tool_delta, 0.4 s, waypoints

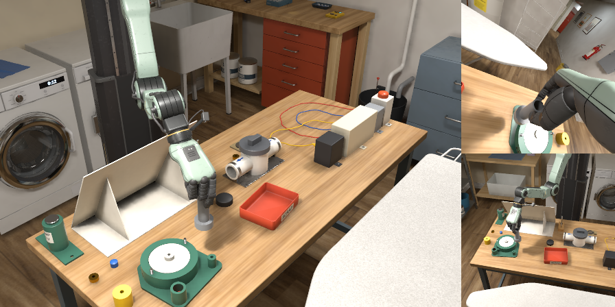R -84 760 997, 0 100 2, 52 2 -86, 14, tips 20 33 148, 21 77 150, 8 54 76, -13 51 68. Base. Camera 1819, -1 53 85, 100 1 0

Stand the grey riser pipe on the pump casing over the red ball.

R392586524499499512487t502518495i502483494m500499501r500499501 B500500500
